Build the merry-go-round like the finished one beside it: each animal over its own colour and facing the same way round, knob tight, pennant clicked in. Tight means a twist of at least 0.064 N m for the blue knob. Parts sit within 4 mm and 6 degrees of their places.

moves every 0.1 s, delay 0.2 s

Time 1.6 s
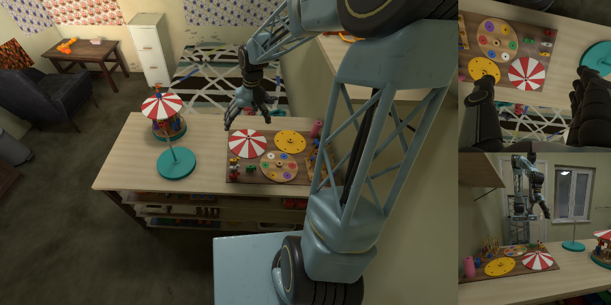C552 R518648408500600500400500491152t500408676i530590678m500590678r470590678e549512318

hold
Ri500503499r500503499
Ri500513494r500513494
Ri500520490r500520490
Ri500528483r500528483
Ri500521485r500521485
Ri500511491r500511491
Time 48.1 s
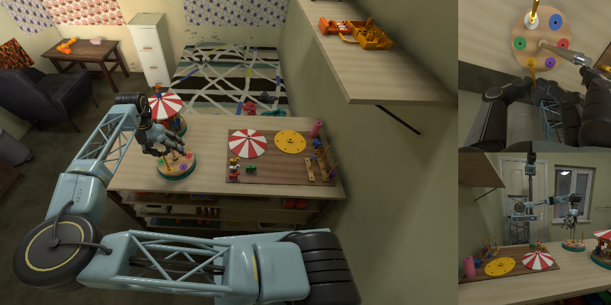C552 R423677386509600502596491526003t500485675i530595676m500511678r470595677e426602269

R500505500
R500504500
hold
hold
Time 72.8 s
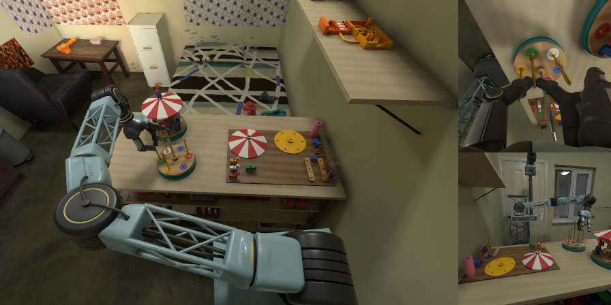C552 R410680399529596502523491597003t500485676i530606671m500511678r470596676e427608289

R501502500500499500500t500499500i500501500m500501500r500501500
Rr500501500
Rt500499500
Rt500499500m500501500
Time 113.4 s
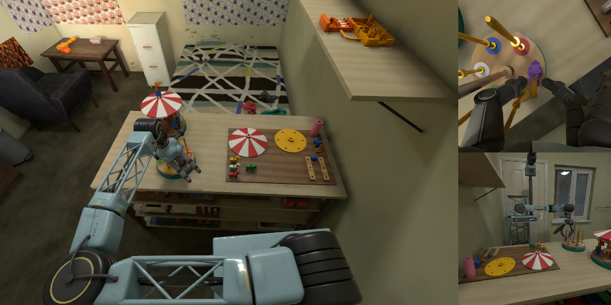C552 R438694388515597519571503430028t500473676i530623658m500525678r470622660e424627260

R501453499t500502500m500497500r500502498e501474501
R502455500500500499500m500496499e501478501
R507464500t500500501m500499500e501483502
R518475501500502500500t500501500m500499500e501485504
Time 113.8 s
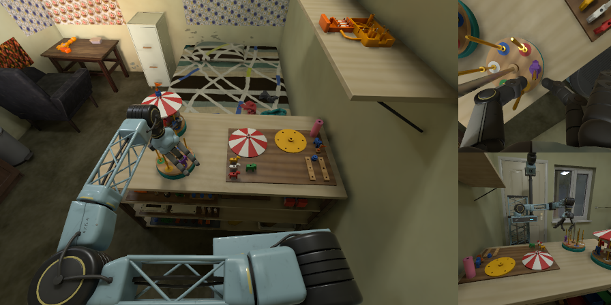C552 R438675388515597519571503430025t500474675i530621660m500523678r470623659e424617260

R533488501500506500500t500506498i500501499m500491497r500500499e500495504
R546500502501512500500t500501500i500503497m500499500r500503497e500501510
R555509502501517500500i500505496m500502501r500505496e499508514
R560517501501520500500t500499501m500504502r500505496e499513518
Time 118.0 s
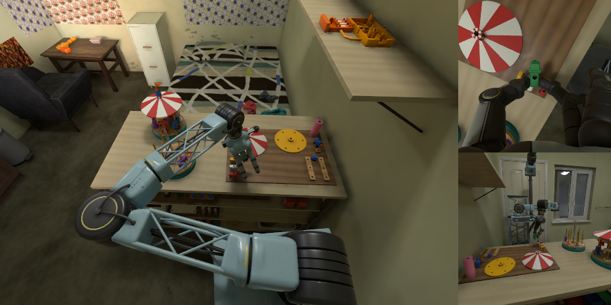C552 R512682392520596517548505412012t500481675i530605671m500516678r470606672e426621290

R476476502500459500500i500495502r500498501e500470485
R476477503500459500500e502472490
R476478503500459499500i500497501r500496502e503472492
R475479503500459499500i500496502r500496502e504470494
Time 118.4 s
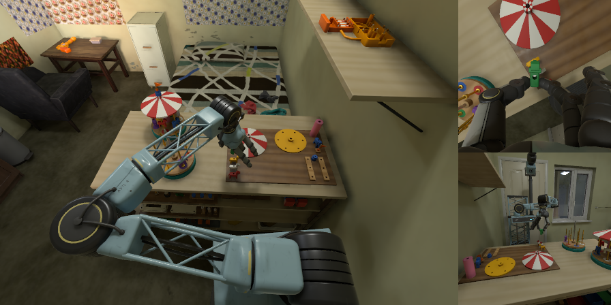C552 R501672392508596525589504455012t500481675i530598675m500516678r470605672e426609283

R474479503500459500500e506468498
R474480503500459500500r500496502e507469500
R474481503500459500500e508470503
R473481503500459500500e509470505
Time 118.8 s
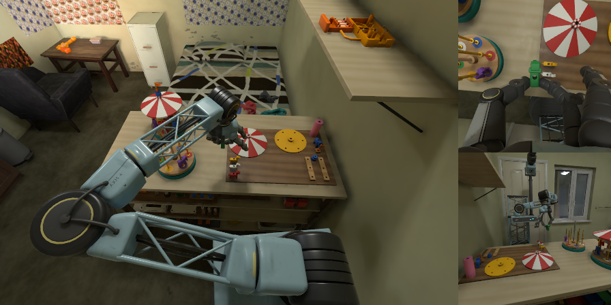C552 R490663394493596526599503515012t500481675i530595676m500516678r470601674e428596282

R473481504500459500500r500497501e510471507
R473482504500459500500e510473508
R472482505500459500500e510475509
R472482505501460500500r500497501e512475511
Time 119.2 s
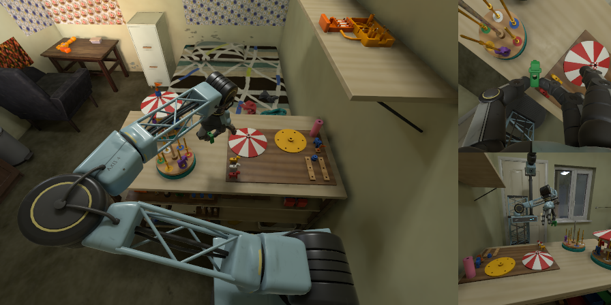C552 R477655395480597517572503569012t500481675i530594677m500516678r470597675e432584284

R472483505501460500500e512477511
R471484504500459500500e511480512
R471483505500459500500e511482513
R470484505500459500500e511483513
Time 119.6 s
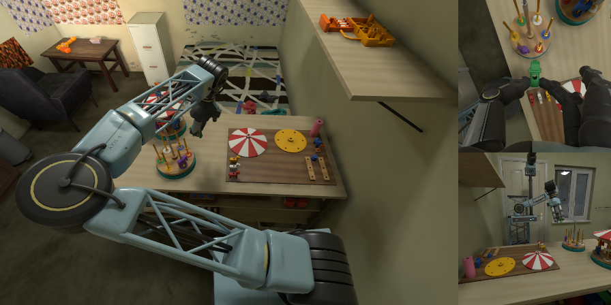C552 R465648396475597503520502598012t500481675i530594677m500516678r470595676e437575288

R470484504501459501500e510486512
R469485504501460501500e509489513
R469487505500460500500e508492513
R468488505500459500500e507494514
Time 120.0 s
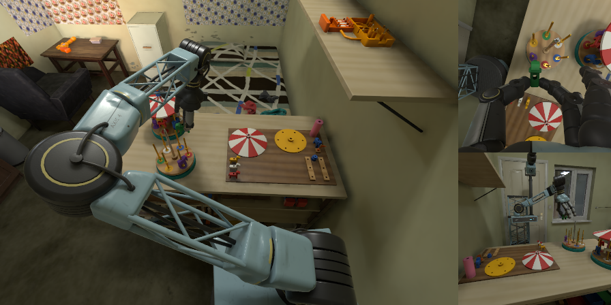C552 R452641398477597489460501592012t500481675i530594677m500516678r470594676e441569294

R467489505500459501500e505498514
R466491504500460501500e508493513
R466494504500460501500e513486513
R464496504501460501500e509492513
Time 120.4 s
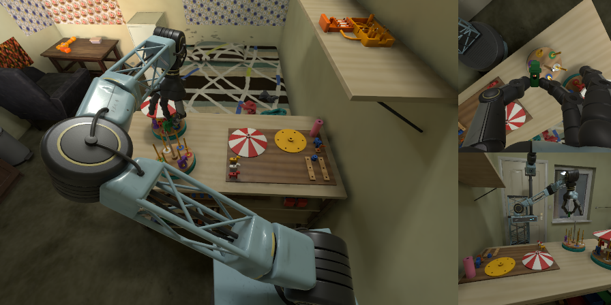C552 R438637399488597477415502552012t500481675i530594677m500516678r470594676e444567300

R462500505501461501500e502505513
R459510504501464501500e496515513
R461519504500470501500e494520513
R467529503500478501500e492523511
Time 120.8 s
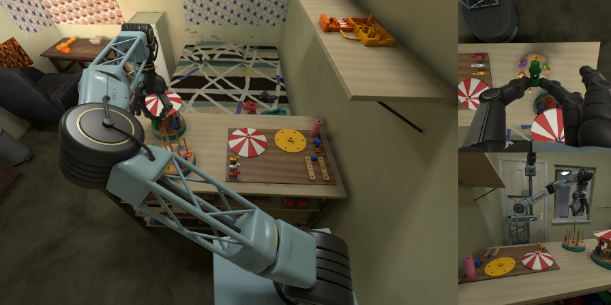C552 R422638401502597475400501497012t500481675i530594677m500516678r470594676e445568306

R475537503500486500500e491525508
R484543502500493501500e491523504
R490544501e492520501
R496538500e493517500
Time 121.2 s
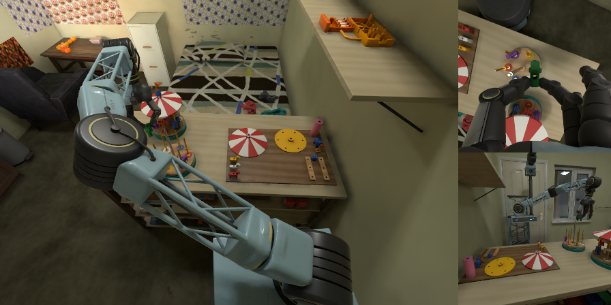C552 R411652402508596475404501472012t500481675i530594677m500516678r470594676e442579310

R498529501
R500519500501500500500
R501510500
R500504499
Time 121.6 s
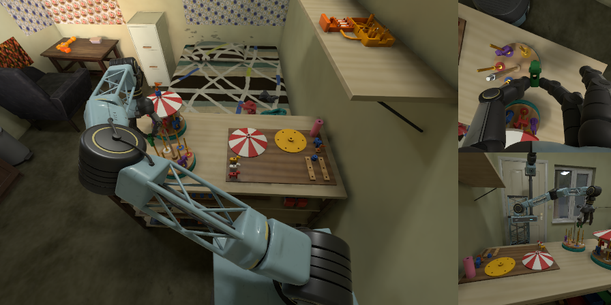C552 R409666402507597475404500473012t500481675i530594677m500516678r470594676e439584310

R500502500
hold
R501500500
hold
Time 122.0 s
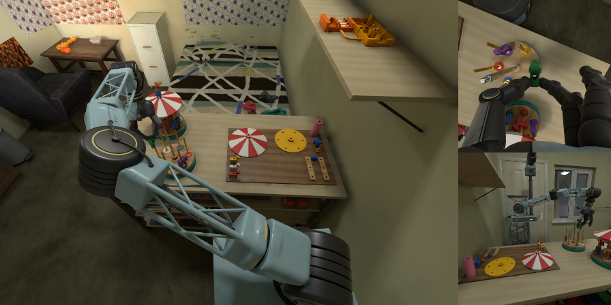C552 R409667402507597476404500473012t500481675i530594677m500516678r470594676e439585310

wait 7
R500502500
R501503500499501501500
R501504500499501502500
R501504501500501502500
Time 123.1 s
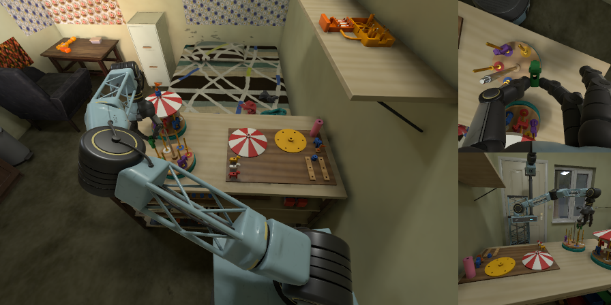C552 R409668402507597475404500473012t500481675i530594677m500516678r470594676e439585310

R500505500
R500505500
R500506500
R501505500
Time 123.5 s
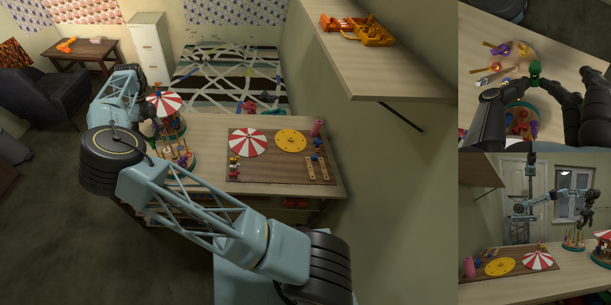C552 R409670402505597475403498474012t500481675i530594677m500516678r470594676e439585310

R501503500
hold
R500500500
hold
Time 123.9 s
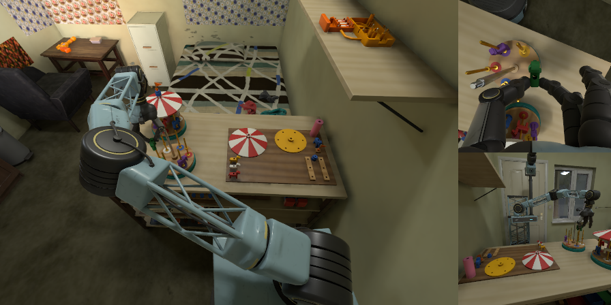C552 R409672402505597475403498474012t500481675i530594677m500516678r470594676e439586311

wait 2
R501510500
R501521500
R500529500
R500530500
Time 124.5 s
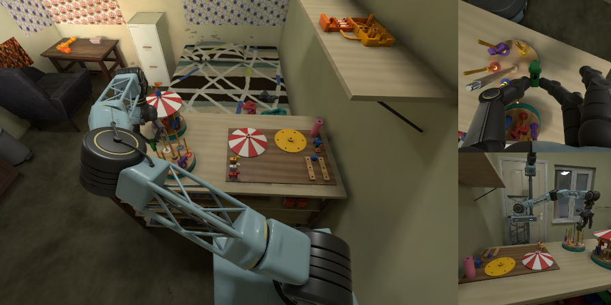C552 R409676402505597475404498474012t500481675i530594677m500516678r470594676e438587311

R501531500e493516502
R501531500
R500529499
R501524500
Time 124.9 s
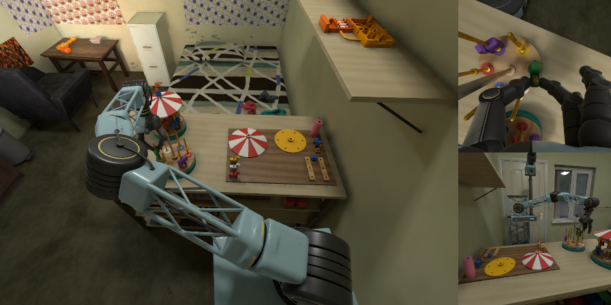C552 R409692402505597475404498474012t500481675i530594677m500516678r470594676e436596312

R500514500
R500507500t500509497m500483493
R500502500t500503499m500494498
Rt500499500m500501500
